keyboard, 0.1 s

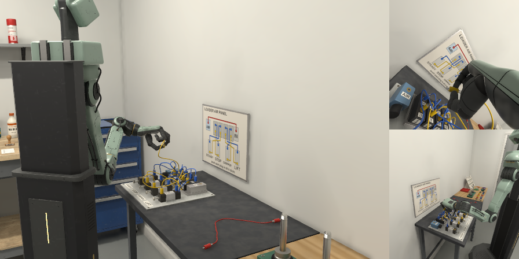R -156 461 1894, 59 79 -15, 79 -53 30, 0, tips 23 43 127, 24 69 130, 8 55 76, -13 52 68. Base. Camera 651, 0 19 98, 100 0 0

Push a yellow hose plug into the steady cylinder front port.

> a24 f10 s7 k9 q2 l1 x1
